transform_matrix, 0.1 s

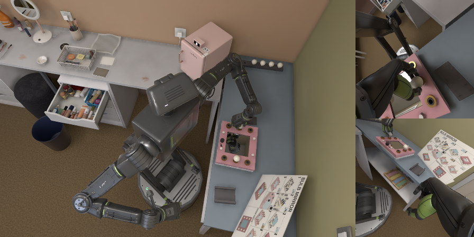R 236 -244 119, -18 20 -96, 65 76 3, 26, tips 15 18 124, 15 75 126, 6 43 74, -10 40 66, -21 39 59. L 257 386 86, 32 17 -93, 83 41 36, 28, tips 15 -23 124, 24 -66 125, 6 -67 125, -10 -42 56, -22 -42 51. Base. Camera 406 -414 1441, -31 38 -87, 78 62 0
right matrix: -0.735 0.653 -0.181 0.236 0.623 0.756 0.200 -0.244 0.268 0.034 -0.963 0.119; gripper: 0.026; thumb: 0.015 0.018 0.124; index: 0.015 0.075 0.126; middle: 0.006 0.043 0.074; ring: -0.010 0.040 0.066; little: -0.021 0.039 0.059
left matrix: -0.447 0.835 0.322 0.257 0.894 0.414 0.168 0.386 0.007 0.363 -0.932 0.086; gripper: 0.028; thumb: 0.015 -0.023 0.124; index: 0.024 -0.066 0.125; middle: 0.006 -0.067 0.125; ring: -0.010 -0.042 0.056; little: -0.022 -0.042 0.051
base: 0.000 0.000 0.000

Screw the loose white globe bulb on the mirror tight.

right matrix: -0.735 0.653 -0.180 0.236 0.623 0.756 0.200 -0.243 0.267 0.035 -0.963 0.119; little: -0.022 0.039 0.059
left matrix: 0.051 0.933 0.355 0.257 0.999 -0.049 -0.015 0.389 0.003 0.356 -0.935 0.085; gripper: 0.013; thumb: 0.017 -0.042 0.120; index: 0.023 -0.058 0.123; middle: 0.006 -0.059 0.123; little: -0.021 -0.041 0.052
